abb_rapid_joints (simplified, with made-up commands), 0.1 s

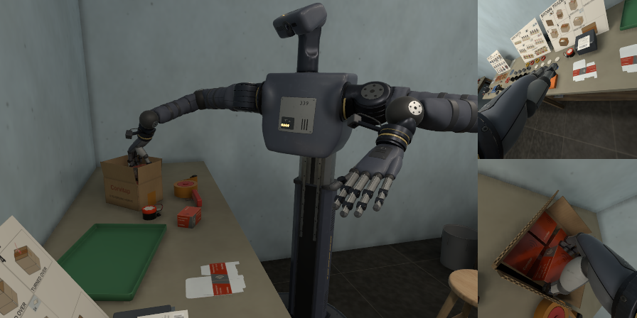R joints 99 112 -112 112 52 -86 86, 260 -624 955, -19 13 -97, 11 -98 -15, 78, tips 15 1 125, 21 94 126, 4 94 125, -13 94 121, -28 91 108. L joints 46 86 -44 134 64 -61 41, 440 302 1062, 5 -1 -100, -98 21 -5, 29, tips 56 -104 74, 27 -144 97, 5 -153 102, -17 -145 97, -40 -124 84. Torso joints 751. Base. Camera 1092 430 1320, -80 -54 -25, -56 83 1
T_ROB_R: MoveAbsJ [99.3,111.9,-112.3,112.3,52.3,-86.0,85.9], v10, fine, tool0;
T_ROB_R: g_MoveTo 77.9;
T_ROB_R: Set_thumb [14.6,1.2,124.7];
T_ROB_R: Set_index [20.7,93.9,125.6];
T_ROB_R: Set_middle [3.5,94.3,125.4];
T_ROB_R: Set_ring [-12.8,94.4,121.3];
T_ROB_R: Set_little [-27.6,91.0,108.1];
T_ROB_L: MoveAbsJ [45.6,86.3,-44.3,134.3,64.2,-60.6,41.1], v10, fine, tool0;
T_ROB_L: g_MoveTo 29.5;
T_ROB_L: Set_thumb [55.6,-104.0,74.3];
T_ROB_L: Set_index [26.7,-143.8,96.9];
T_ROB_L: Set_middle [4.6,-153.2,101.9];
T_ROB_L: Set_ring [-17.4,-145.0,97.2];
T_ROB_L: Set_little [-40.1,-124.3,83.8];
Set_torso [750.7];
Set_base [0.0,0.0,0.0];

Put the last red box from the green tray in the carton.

T_ROB_R: MoveAbsJ [98.3,111.3,-114.4,111.8,51.8,-83.7,87.4], v100, fine, tool0;
T_ROB_R: g_MoveTo 63.1;
T_ROB_R: Set_thumb [13.8,21.3,124.8];
T_ROB_R: Set_index [21.1,83.1,126.5];
T_ROB_R: Set_middle [3.8,87.4,125.3];
T_ROB_R: Set_ring [-12.2,91.4,121.6];
T_ROB_R: Set_little [-27.6,91.7,108.4];
T_ROB_L: MoveAbsJ [45.5,86.3,-44.3,134.3,64.2,-60.5,41.1], v10, fine, tool0;
T_ROB_L: g_MoveTo 29.9;
T_ROB_L: Set_thumb [55.3,-104.1,74.5];
T_ROB_L: Set_middle [4.6,-153.5,101.4];
T_ROB_L: Set_ring [-17.4,-145.1,97.2];
T_ROB_L: Set_little [-40.0,-123.9,84.4];
Set_base [0.1,0.0,0.0];
